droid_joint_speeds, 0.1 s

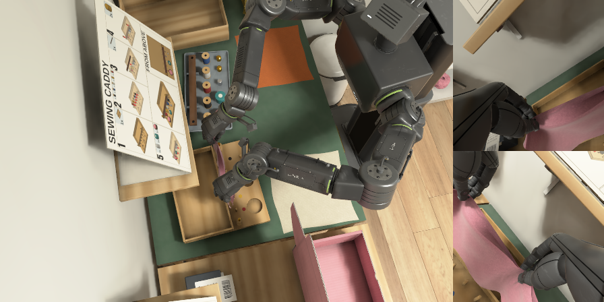R joints 117 4 -110 75 -96 62 -113, 607 72 203, 4 1 -100, 99 14 4, 0, tips 12 34 105, 17 45 105, 2 43 107, -10 39 102, -23 40 92. L joints 127 41 -126 92 83 -57 60, 626 232 203, 4 0 -100, -99 -13 -4, 0, tips 14 -35 105, 17 -47 105, 4 -43 106, -11 -38 103, -23 -40 91. Torso joints 614. Base. Camera 674 594 1458, -7 -35 -93, -95 30 -4

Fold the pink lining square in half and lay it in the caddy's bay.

[-0.16, -0.03, -0.02, -0.15, -0.09, -0.24, -0.23, 1.00, 0.000, 0.000, 0.000, 0.000, 0.000, 0.000, 0.000, 0.000, 0.000, 0.000, 0.000, 0.000, 0.000, 0.000, 0.000, -0.24, 0.00, 0.14, -0.06, -0.34, -0.09, 0.32, 1.00, 0.000, 0.000, 0.000, 0.000, 0.000, 0.000, 0.000, 0.000, 0.000, 0.000, 0.000, 0.000, 0.000, 0.000, 0.000, -0.006, 0.000, 0.000, 0.00]
